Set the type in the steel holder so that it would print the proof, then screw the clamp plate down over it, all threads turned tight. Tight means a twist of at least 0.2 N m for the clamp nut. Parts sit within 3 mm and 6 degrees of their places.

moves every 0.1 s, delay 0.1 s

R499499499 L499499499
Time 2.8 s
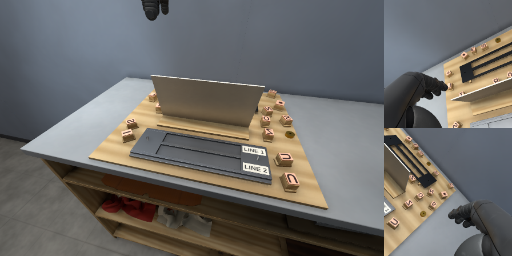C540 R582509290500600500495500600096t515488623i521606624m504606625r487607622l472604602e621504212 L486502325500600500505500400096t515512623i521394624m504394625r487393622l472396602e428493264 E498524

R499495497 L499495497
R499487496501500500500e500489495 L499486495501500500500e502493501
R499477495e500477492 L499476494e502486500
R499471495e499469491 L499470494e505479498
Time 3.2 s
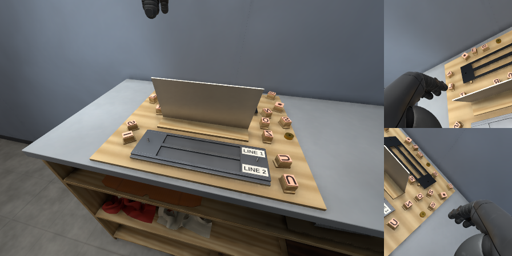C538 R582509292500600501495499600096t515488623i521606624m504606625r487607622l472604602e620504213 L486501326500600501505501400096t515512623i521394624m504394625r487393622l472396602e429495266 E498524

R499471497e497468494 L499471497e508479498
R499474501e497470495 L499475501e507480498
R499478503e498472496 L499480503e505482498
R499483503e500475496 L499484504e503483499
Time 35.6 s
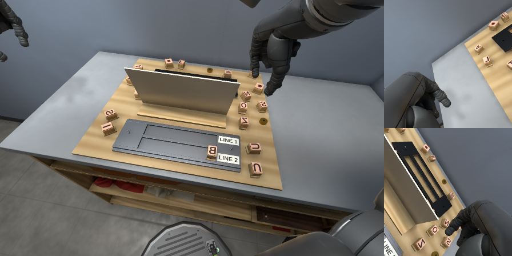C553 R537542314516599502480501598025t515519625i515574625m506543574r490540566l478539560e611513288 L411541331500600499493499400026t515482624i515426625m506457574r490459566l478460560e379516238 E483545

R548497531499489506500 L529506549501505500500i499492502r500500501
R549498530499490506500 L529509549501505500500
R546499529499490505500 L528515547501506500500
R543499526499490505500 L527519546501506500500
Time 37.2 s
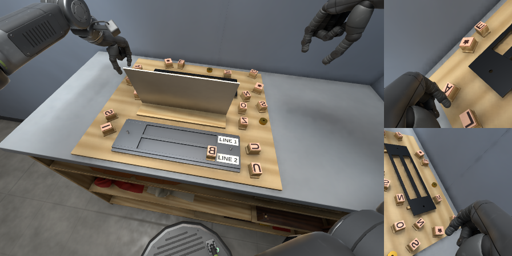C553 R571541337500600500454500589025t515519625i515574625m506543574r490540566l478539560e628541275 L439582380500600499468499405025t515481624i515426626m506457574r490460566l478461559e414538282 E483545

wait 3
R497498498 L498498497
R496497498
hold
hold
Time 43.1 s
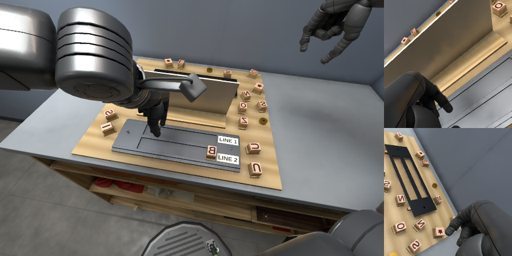C553 R570540337500600500454500589025t515519625i515574625m506543574r490540566l478539560e628540276 L483574306498599487482487402011t515472625i515435626m506457574r490460566l479461560e405507264 E483545

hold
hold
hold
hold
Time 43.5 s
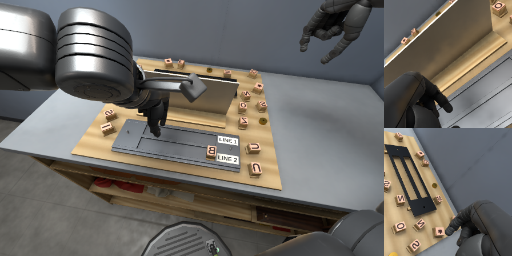C553 R570540337500600500454500589025t515519625i515574625m506543574r490540566l478539560e628540276 L483574306498599487482487402011t515472625i515435626m506457574r490460566l479461560e405507264 E483545

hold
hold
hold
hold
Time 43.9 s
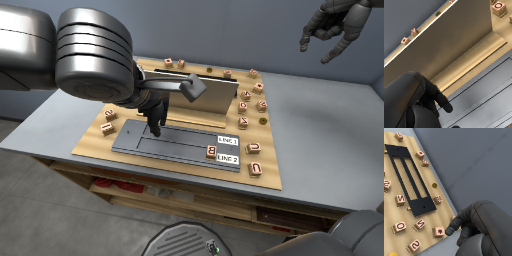C553 R570540337500600500454500589025t515519625i515574625m506543574r490540566l478539560e628540276 L483574306498599487482487402011t515472625i515435626m506457574r490460566l479461560e405507264 E483545

L499490498t500501500i500499500
L497478498501499500500t500507500i500493500
L492465497502497500500t500510500i500491500
L486457495502496500500
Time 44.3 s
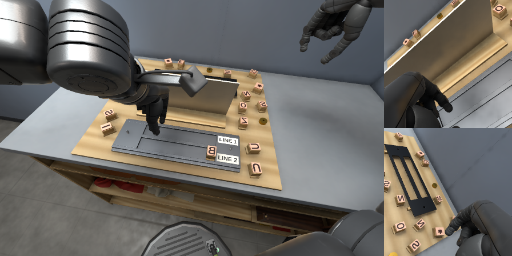C553 R570540337500600500454500589025t515519625i515574625m506543574r490540566l478539560e628540276 L482569306498599488483488402017t515475625i515431626m506456574r490460566l479461560e404504260 E483545

L476454493501496500500e486486473
L467455490501496500500
L459462488502496500500
L453470486502496500500
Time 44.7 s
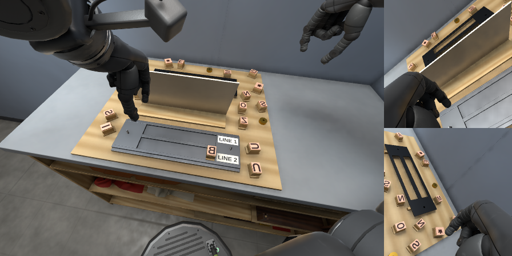C553 R570540337500600500454500589025t515519625i515574625m506543574r490540566l478539560e628540276 L472551303499600490489490401025t515481625i515426626m506456574r490460566l479461560e395501248 E483545

L449478485501496501500
L447483485501496501500e469513462
L446488485501496500500e471516461
L445491484502496500500e471521459
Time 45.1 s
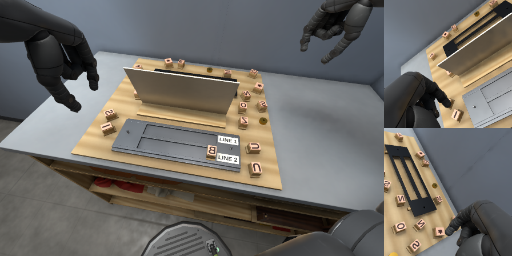C553 R570540337500600500454500589025t515519625i515574625m506543574r490540566l478539560e628540276 L454543298499600492494492400026t515481625i515426626m506456574r490460566l479461560e385504236 E483545

L444495484502496501500
L444497484502496501500
L444498484501496500500
L444500484501496500500
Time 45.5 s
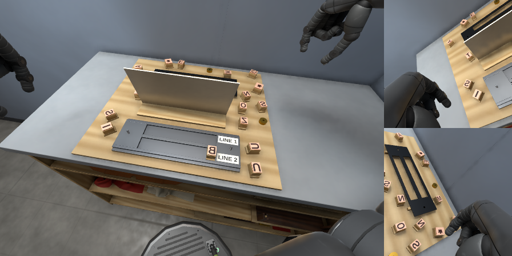C553 R570540337500600500454500589025t515519625i515574625m506543574r490540566l478539560e628540276 L431540292499600495500495400026t515481625i515426626m506456574r490460566l479461560e374515220 E483545

L444500485502496500500
L445499485502496500500e491527466
L445499485501496500500
L445499484501496501500
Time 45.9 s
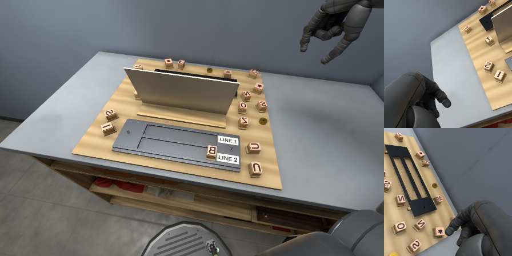C553 R570540337500600500454500589025t515519625i515574625m506543574r490540566l478539560e628540276 L409541285500600498506498400026t515481625i515426626m506456574r490460566l479461560e369528206 E483545

R500500500 L446500485501496501500
L451500487502496500500
L461500490501497500500
L472499492501498500500
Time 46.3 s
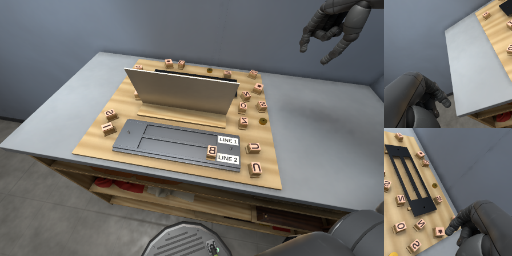C553 R570540337500600500454500589025t515519625i515574625m506543574r490540566l478539560e628541276 L387541279501600500511500401026t515481625i515426626m506456574r490460566l479461560e368538196 E483545

L486499496
hold
hold
hold
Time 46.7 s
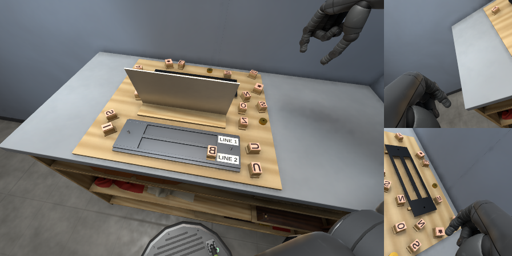C553 R570540337500600500454500589025t515519625i515574625m506543574r490540566l478539560e628541276 L379541277501600501513501401026t515481625i515426626m506456574r490460566l479461560e368541193 E483545

hold
hold
L501500501
L501500502
hold
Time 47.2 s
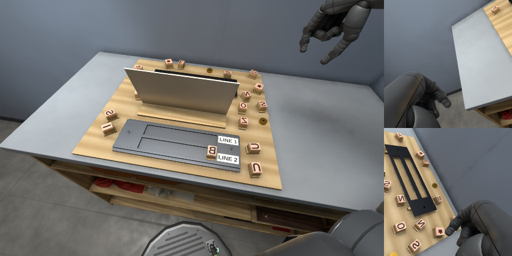C553 R570540337500600500454500589025t515519625i515574625m506543574r490540566l478539560e628541276 L380541277501600501513500401026t515481625i515426626m506456574r490460566l479461560e368541193 E483545

hold
hold
E502502
E518518
E547544
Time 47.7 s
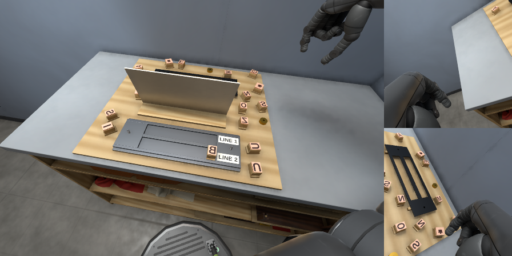C554 R572540336500600500455500589025t515519625i515574625m506543574r490540566l478539560e629540274 L381541280501600500511500401026t515481625i515426626m506456574r490460566l479461560e367540196 E484546

E576571
E590583
E581576
E554550
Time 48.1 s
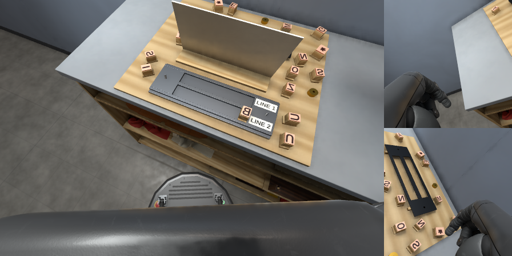C570 R600535316500600500483500598025t515519625i515574625m506543574r490540566l478539560e637535240 L400536316501600500482500402026t515481625i515426626m506456574r490460566l479461560e363535240 E501561

hold
hold
hold
hold
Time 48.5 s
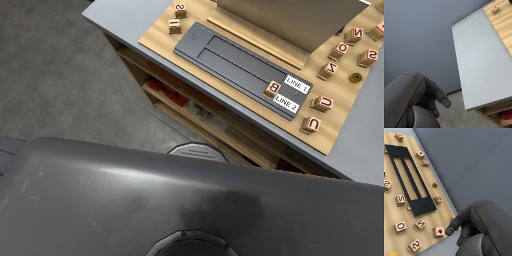C577 R610534304500600500496500600025t515519625i515574625m506543574r490540566l478539560e637534224 L413534332501600500469500405026t515481625i515426626m506456574r490460566l479461560e366534261 E509569

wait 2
L502491502495500500500
L507483505488500498500
L520479512480499497500e520460532
L533482519475498496500
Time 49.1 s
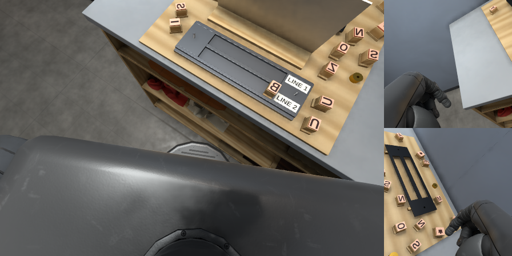C577 R610533304500600500496500600025t515519625i515574625m506543574r490540566l478539560e637534225 L414531332502600493469494405026t515481625i515426626m506456574r490460566l479461560e368530265 E509569

L542489523472496496500
L543498523473495495500
L535501518478495496500
L523501512485495498500
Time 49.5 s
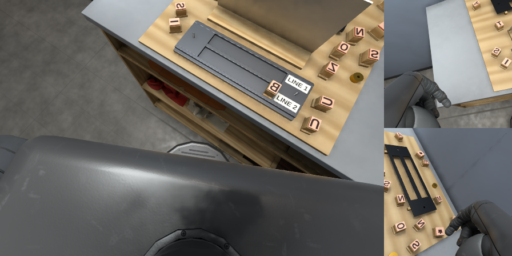C577 R610533304500600500496500600025t515519625i515574625m506543574r490540566l478539560e636533224 L431526340511588453472458414026t515481625i515426626m506456574r490460566l479461560e384512286 E509569

L511500505492497499500
L503499501
hold
L499499499
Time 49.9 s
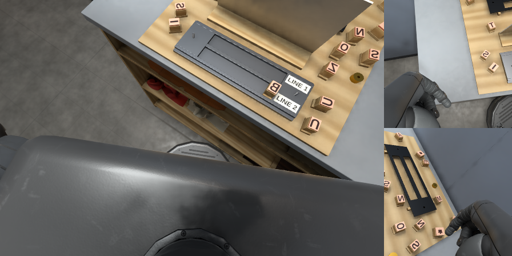C577 R610533304500600500496500600025t515519625i515574625m506543574r490540566l478539560e636533224 L436526342514582445474449418026t515481625i515426626m506456574r490460566l479461560e388510290 E509569

hold
hold
L499499499
L498499498
hold
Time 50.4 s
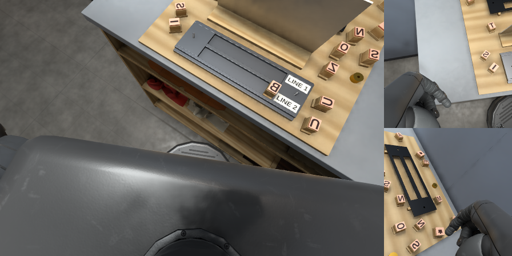C577 R610533304500600500496500600025t515519625i515574625m506543574r490540566l478539560e636533224 L436526342514582445474449418026t515481625i515426626m506456574r490460566l479461560e387510289 E509569

hold
hold
L494506495500501500500
L487513490501502499500
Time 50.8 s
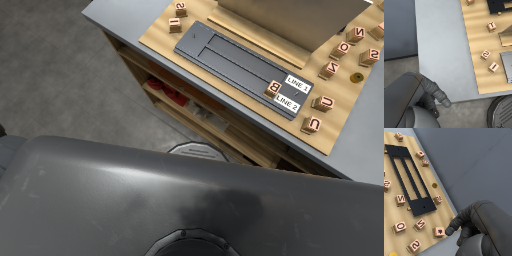C577 R610533304500600500496500600025t515519625i515574625m506543574r490540566l478539560e636533224 L435526342514582445474449418026t515481625i515426626m506456574r490460566l479461560e387510289 E509569

L478522484502503499500
L472529479503505499500
L468534476504506499500e469529468
L467536475504505499500e471530465
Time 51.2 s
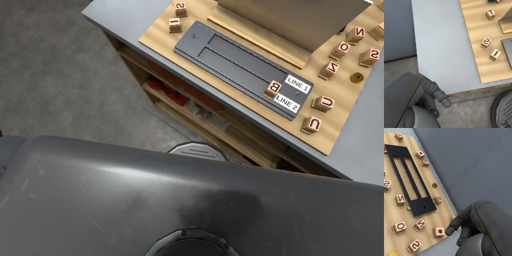C577 R610533304500600500496500600025t515519625i515574625m506543574r490540566l478539560e637533224 L426536335512584447469452418026t515481625i515426626m506456574r490460566l479461560e379518283 E509569

L466537474504505498500
L466537474504506499500
L466536474504506499500
L466536474504506499500
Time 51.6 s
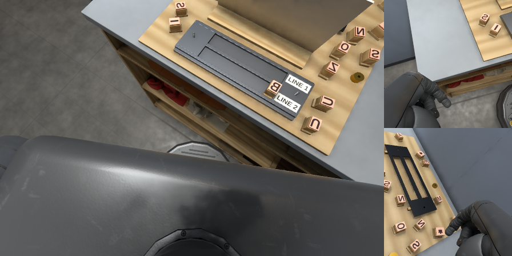C577 R610533304500600500496500600025t515519625i515574625m506543574r490540566l478539560e637533224 L412552325509587452462458418026t515481625i515426626m506456574r490460566l479461560e368531268 E509569

L466536474505506499500
L466536474505506499500
L466536473505505499500
L466536473505505500500
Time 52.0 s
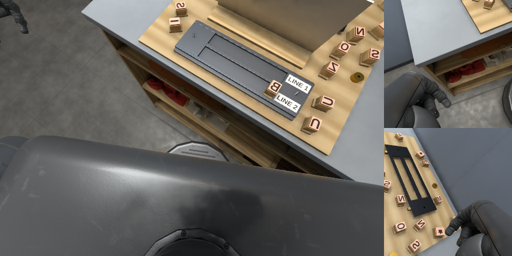C577 R610533304500600500496500600025t515519625i515574625m506543574r490540566l478539560e637533224 L398567314507590457454465418026t515481625i515426626m506456574r490460566l479461560e363545251 E509569

L466535474505506500500e503531461
L465536474505506500500
L466535474505506499500
L466536474505505499500
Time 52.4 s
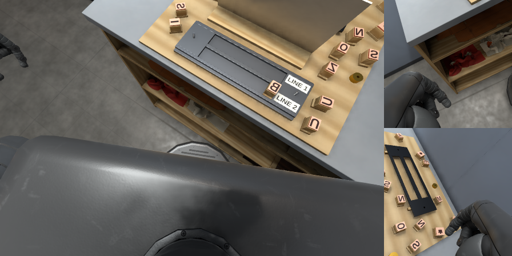C577 R610533304500600500496500600025t515519625i515574625m506543574r490540566l478539560e637534225 L384583303505593463448471420026t515481625i515426626m506456574r490460566l479461560e364559234 E509569

L466535474506505500500e512523467
L466535473506506500500e513521470
L466534473505506500500e513518473
L466534473505505500500e513515475
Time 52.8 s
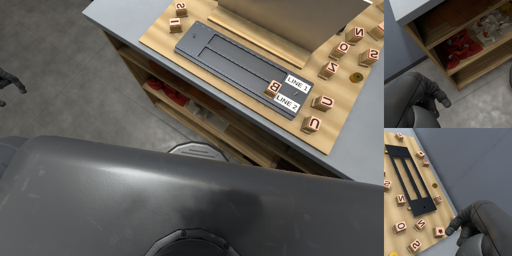C577 R610533304500600500496500600025t515519625i515574625m506543574r490540566l478539560e637534225 L370598292503596471441478422026t515481625i515426626m506456574r490460566l479461560e369568220 E509569

L466535473506505500500e513514478
L465535473506506500500e511511483
L465534472506506500500e510511487
L466533473506505500500
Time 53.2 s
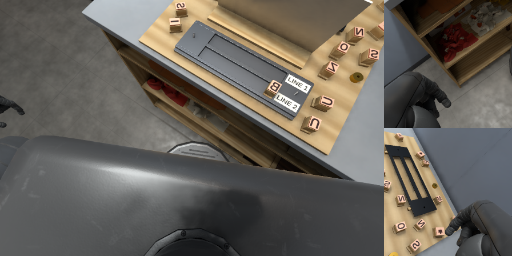C577 R610533304500600500496500600025t515519625i515574625m506543574r490540566l478539560e637533225 L354614279502598480435486425026t515481625i515426626m506456574r490460566l479461560e376574210 E509569

L466534473507505500500
L465534472507505500500
L465534471507506501500
L466533472506506501500
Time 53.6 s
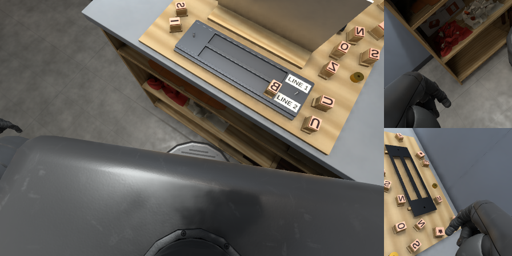C577 R610533304500600500496500600025t515519625i515574625m506543574r490540566l478539560e637533225 L341627268502599489431493428026t515481625i515426626m506456574r490460566l479461560e377577208 E509569

L467531473506505501500
L469528475506504501500
L475522479505503501500
L483515486503503500500
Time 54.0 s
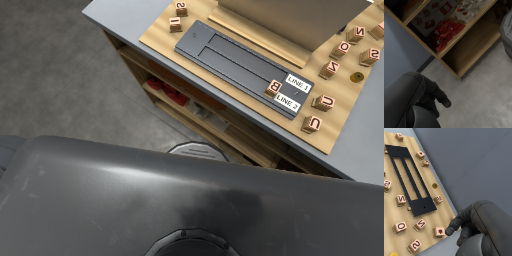C577 R610533304500600500496500600025t515519625i515574625m506543574r490540566l478539560e637533225 L328640257501600498426499433026t515481625i515426626m506456574r490460566l479461560e375577214 E509569

L491507493
L497502498500501501500
L500499500500500501500
hold
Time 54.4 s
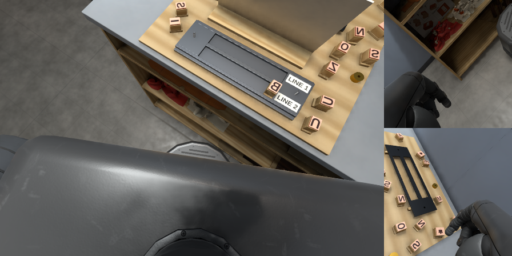C577 R610533304500600500496500600025t515519625i515574625m506543574r490540566l478539560e637533225 L325643254501600500425501434026t515481625i515426626m506456574r490460566l479461560e373577219 E509569

hold
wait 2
L502499502
hold
hold
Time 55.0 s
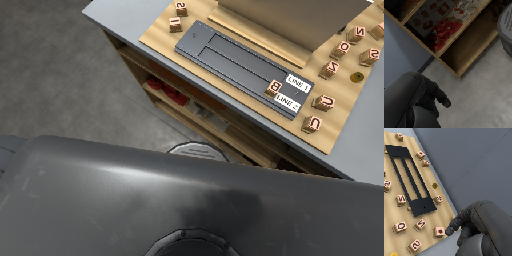C577 R610533304500600500496500600025t515519625i515574625m506543574r490540566l478539560e637533225 L325643255500600500425500434026t515481625i515426626m506456574r490460566l479461560e373577219 E509569

hold
E491494
E467477
E435455
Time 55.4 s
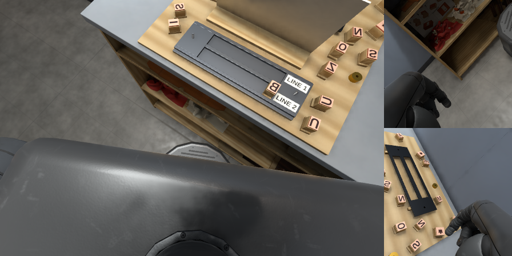C577 R609533306500600500494500600025t515519625i515574625m506543574r490540566l478539560e637533227 L325643251500600500426500433026t515481625i515426626m506456574r490460566l479461560e374577216 E508568

E410438
E404433
E420444
E451465
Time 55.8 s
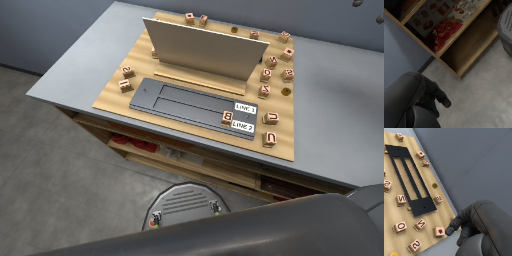C562 R578537335500600500460500592025t515519625i515574625m506543574r490540566l478539560e631537270 L330647184500600500454500411026t515481625i515426626m506456574r490460566l479461560e388581168 E487554

hold
hold
hold
hold
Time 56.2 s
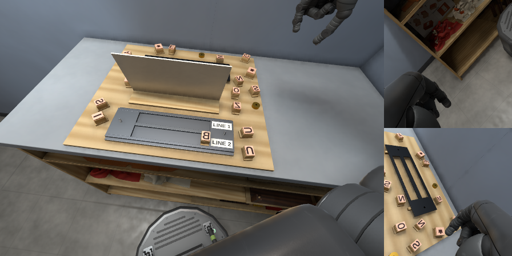C557 R565539342500600500449500586025t515519625i515574625m506543574r490540566l478539560e625539284 L337648163500600500465500406026t515481625i515426626m506456574r490460566l479461560e396583154 E480549

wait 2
B498501500
B491504500
B478510500
B465517500
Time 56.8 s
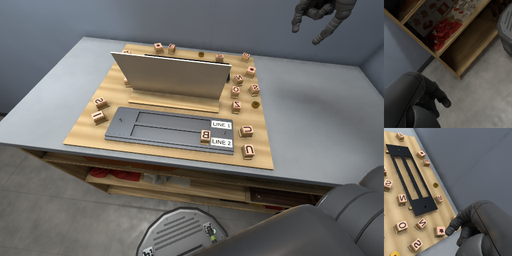C557 R565539341500600500449500586025t515519625i515574625m506543574r490540566l478539560e625539284 L337648162500600500465500406026t515481625i515426626m506456574r490460566l479461560e396583154 E480549

B455522500
B449524501
B449524501
B452523500
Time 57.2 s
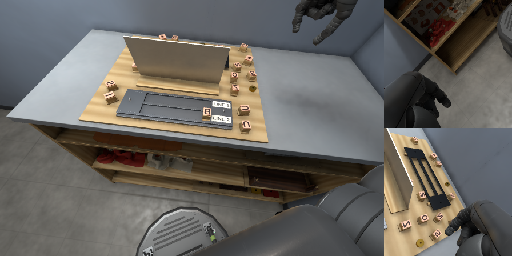C557 R565538342500600500449500586025t515519625i515574625m506543574r490540566l478539560e626539285 L337649163500600500465501406026t515481625i515426626m506456574r490460566l479461560e397583155 E480549

B461519500
B471514500
B485507500
hold
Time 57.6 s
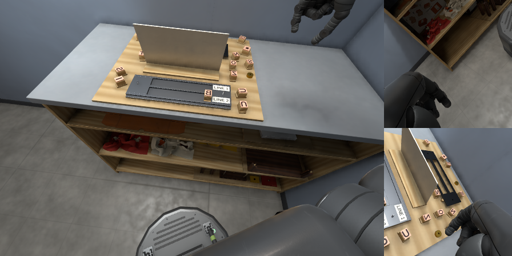C556 R564538343500600501449499586025t515519625i515574625m506543574r490540566l478539560e626539287 L337649164500600501465501406026t515481625i515426626m506456574r490460566l479461560e397583157 E480549

hold
hold
hold
hold
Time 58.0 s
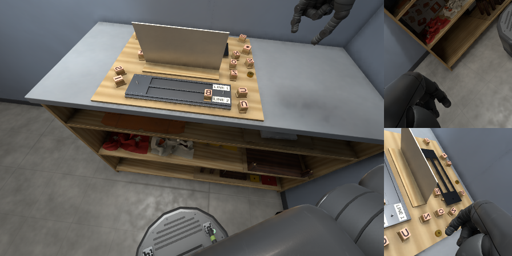C557 R564539342500600500449500586025t515519625i515574625m506543574r490540566l478539560e625539284 L337648162500600500465500406026t515481625i515426626m506456574r490460566l479461560e396583153 E480549

hold
hold
hold
E498500
